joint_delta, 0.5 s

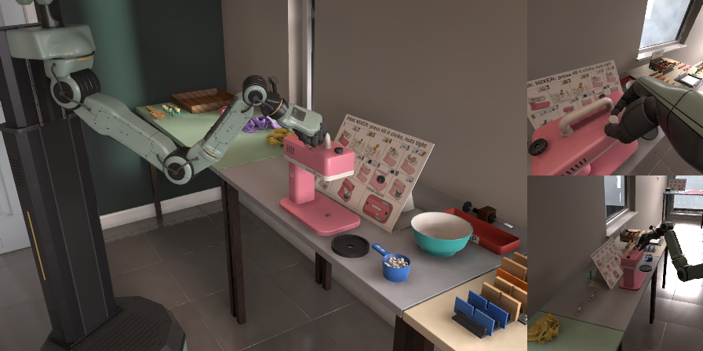R joints -14 50 91 22 -96 30, 744 302 1077, -7 55 -83, 99 13 0, 10, tips 21 36 149, 21 76 150, 9 54 76, -14 51 68. Torso joints 534. Base. Camera 1323 -971 1549, -47 79 -39, 87 50 -3

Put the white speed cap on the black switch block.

R426557479286416452495t498503500i500498500m499498514r500497512
